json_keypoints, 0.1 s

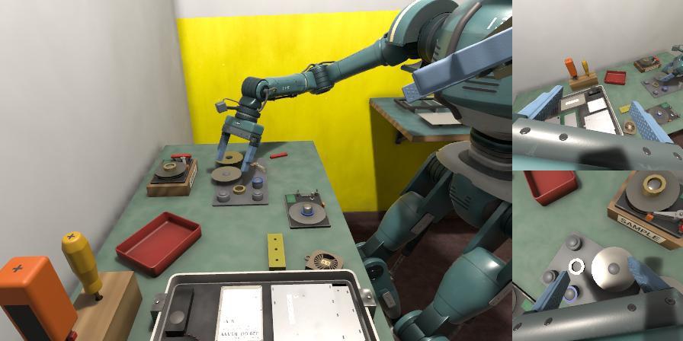R 573 -220 70, 42 28 -87, 54 -84 -1, 96. L 432 268 381, 81 -36 -46, -54 -78 -33, 110. Base. Camera 657 532 461, -17 -86 -49, -98 22 -3
{"right": {"points": [522.7, -253.0, 173.7, 541.4, -170.8, 70.4, 604.0, -268.5, 69.2]}, "left": {"points": [334.7, 311.6, 436.2, 397.1, 217.9, 359.1, 466.7, 318.8, 402.3]}, "base": [0.0, 0.0, 0.000]}

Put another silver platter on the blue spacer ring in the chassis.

{"right": {"points": [537.1, -271.7, 162.6, 556.2, -189.7, 59.2, 618.8, -287.5, 58.4]}, "left": {"points": [334.8, 311.7, 436.2, 397.2, 218.0, 359.0, 466.8, 318.9, 402.3]}}
